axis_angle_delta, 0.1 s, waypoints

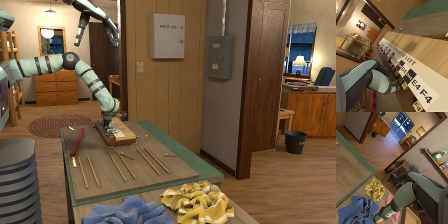R 380 -413 520, 0 0 -100, 100 0 0, 81, tips 13 -10 103, 18 89 104, 3 90 105. L 517 230 59, -8 0 -100, -1 -100 0, 2, tips 12 -29 105, 13 -51 106, 5 -37 57. Base. Camera 258 -1178 506, 39 89 -23, 92 -40 1

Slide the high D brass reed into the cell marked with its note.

right position: 0.0 0.0 0.0; rotation: -0.52 -0.85 0.08 0.2
left position: 0.0 0.0 0.0; rotation: -0.81 0.55 -0.21 0.5; gripper: 0.6; thumb: 0.0 0.3 0.0; index: 0.0 -0.3 0.0; middle: 0.0 0.0 0.0
base: 0.0 -0.1 0.0
